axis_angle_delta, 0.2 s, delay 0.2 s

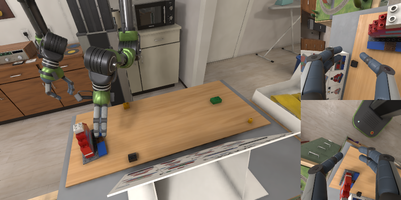R 318 -153 139, 0 0 -100, -65 76 0, 37, tips 0 -28 146, 12 27 146, -12 27 146. L 595 66 151, 63 -17 -76, -78 -22 -59, 42, tips 0 30 145, 12 -29 146, -12 -30 147. Camera 941 231 547, -76 4 -64, 13 99 -9

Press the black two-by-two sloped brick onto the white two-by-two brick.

right position: 0.0 0.0 0.0; gripper: 3.7; thumb: 0.0 0.0 0.0; index: 0.0 0.0 0.0; middle: 0.0 -0.1 0.0
left position: 2.0 3.8 -2.5; rotation: 0.67 -0.10 -0.74 40.3; gripper: 4.2; thumb: 0.0 0.0 0.0; index: 0.0 0.0 0.0; middle: 0.0 0.0 0.0
